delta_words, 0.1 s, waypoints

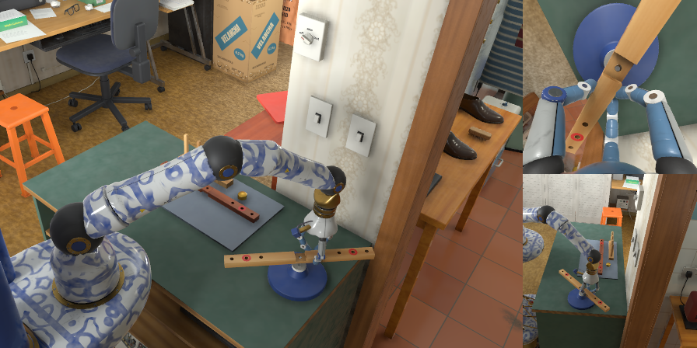R 225 1024 971, -4 100 -4, -11 4 99, 23, tips 0 -30 147, 11 10 143, -9 10 143. Base. Camera 1114, 5 61 79, 100 -8 0

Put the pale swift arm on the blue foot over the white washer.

R right 1 down 3 near 2 tipaway 0 close 15t500528487i502482495m496482497 B500500500
